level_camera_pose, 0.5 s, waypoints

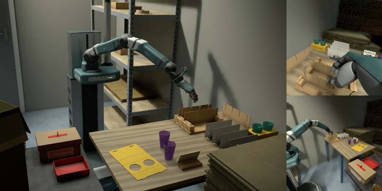R 335 613 1670, 49 85 21, 36 2 -93, 19, tips 15 30 124, 21 64 125, 4 64 125. Base. Camera 760, 1 34 94, 100 -4 0
R584653668549585521536502407019t500500500i500500500m500500500 B500500500

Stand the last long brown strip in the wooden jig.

R584650668548585520535502406020
